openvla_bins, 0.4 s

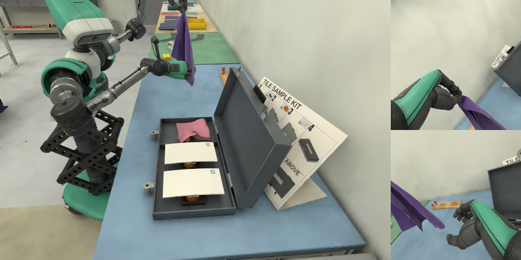R -77 -281 1062, -7 -10 99, 100 -5 6, 44, tips 15 17 125, 21 76 126, 4 76 125, -13 78 122, -28 79 109. L -61 -585 1113, 53 79 31, -77 29 57, 0, tips 15 -40 124, 22 -52 126, 7 -48 125, -12 -47 122, -28 -49 109. Base. Camera 627, 0 -81 -58

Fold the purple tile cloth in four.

128 128 128 128 128 128 118 128 128 128 128 128 128 128 128 128 128 128 128 128 128 128 128 128 128 128 128 128 0 128 128 128 128 128 128 128 128 128 128 128 128 128 128 128 128 128 128
